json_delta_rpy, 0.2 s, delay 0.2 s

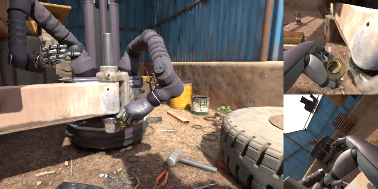R 549 -190 598, 33 94 9, 93 -34 11, 114, tips 15 -24 137, 21 109 141, 4 109 141, -13 110 136, -28 111 118. L 608 4 310, -61 -30 -73, -45 89 1, 44, tips 15 -2 140, 14 -84 140, 7 -38 66, -9 -36 57, -23 -36 52. Camera 1320 -141 554, -94 29 -18, 30 95 -1

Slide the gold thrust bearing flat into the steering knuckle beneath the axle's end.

{"left": {"position": {"x": 0.5, "y": -0.2, "z": -0.2}, "grip": 0.25}}
